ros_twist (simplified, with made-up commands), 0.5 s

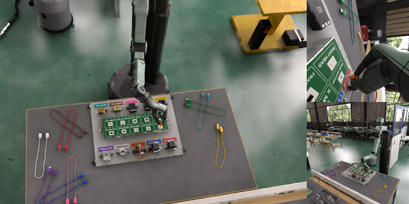R 581 371 892, 57 39 -72, -49 87 8, 0, tips 22 43 148, 21 71 150, 8 54 76, -14 51 68. Base. Camera 1470 518 2754, -47 -12 -87, -37 92 8

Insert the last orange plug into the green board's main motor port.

twist: {linear: {x: -0.001, y: 0.002, z: -0.004}, angular: {x: -0.04, y: -0.06, z: 0.07}}
gripper: {position: 0.000}
thumb: {thumb_x: -0.002, thumb_y: -0.018, thumb_z: 0.006}
index: {index_x: -0.002, index_y: 0.017, index_z: 0.008}
middle: {middle_x: 0.000, middle_y: 0.000, middle_z: 0.000}
ring: {ring_x: 0.000, ring_y: 0.000, ring_z: 0.000}
cmd_vel: {linear: {x: 0.000, y: 0.000}, angular: {z: 0.000}}
